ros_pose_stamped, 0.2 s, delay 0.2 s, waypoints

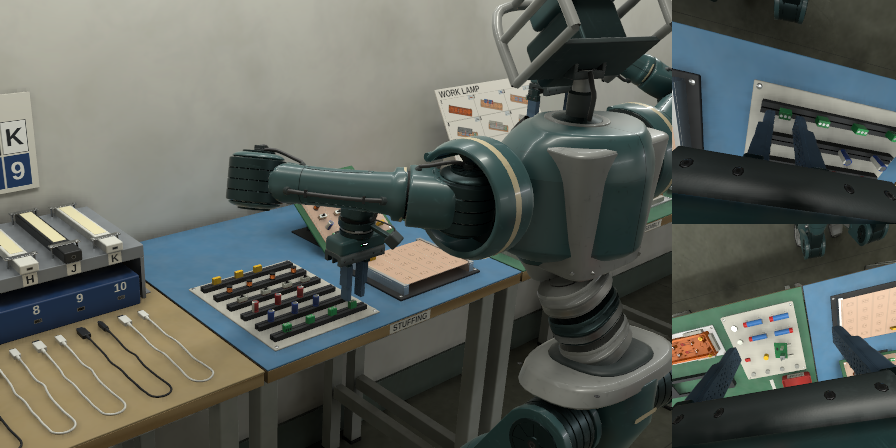R 311 -332 309, 0 0 -100, 0 100 0, 110. L 356 165 43, 1 1 -100, -1 100 1, 23. Base. Camera -688 1099 732, 71 -60 -37, -64 -77 3
right_pose: {position: {x: 0.3112, y: -0.3319, z: 0.3093}, orientation: {x: 0.000, y: -1.000, z: 0.000, w: 0.000}}
right_gripper: {position: 0.1100}
left_pose: {position: {x: 0.3558, y: 0.1651, z: 0.0428}, orientation: {x: -0.003, y: 1.000, z: 0.004, w: 0.005}}
left_gripper: {position: 0.0231}
base: {forward: 0.0000, left: 0.0000, turn_left: 0.000}

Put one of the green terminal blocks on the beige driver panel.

left_pose: {position: {x: 0.3548, y: 0.1667, z: 0.0237}, orientation: {x: -0.003, y: 1.000, z: 0.004, w: 0.004}}
left_gripper: {position: 0.0177}
base: {forward: 0.0003, left: -0.0001, turn_left: 0.000}
